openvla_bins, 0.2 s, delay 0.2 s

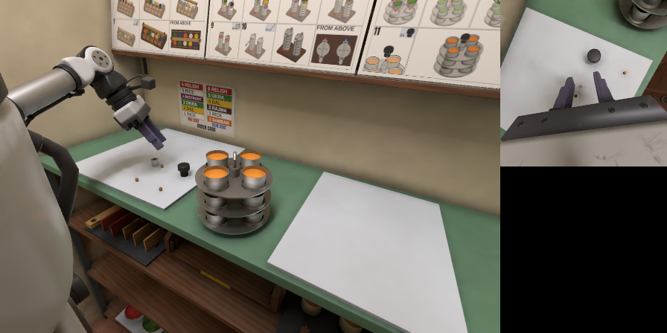R -247 -69 652, 49 72 49, 18 47 -86, 36. Camera 364, 5 -88 -48

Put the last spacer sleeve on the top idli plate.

122 134 137 128 128 128 84
